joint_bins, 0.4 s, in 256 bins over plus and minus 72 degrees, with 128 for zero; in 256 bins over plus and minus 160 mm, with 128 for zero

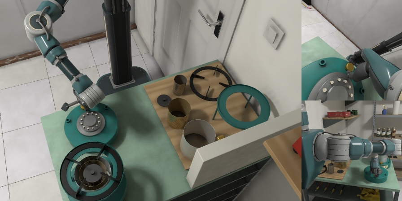R joints 77 49 -100 72 97 -105 -163, 473 -341 76, 0 -1 -100, -99 -12 0, 27, tips 16 27 124, 23 69 125, 6 69 124, -10 40 64, -21 39 58. Torso joints 803. Base. Camera 1228 -383 1212, -50 23 -84, 38 92 3

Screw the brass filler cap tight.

126 129 131 124 134 129 137 28 127 129 128 128 127 128 128 126 128 128 128 126 129 129 126 128 128 128 128
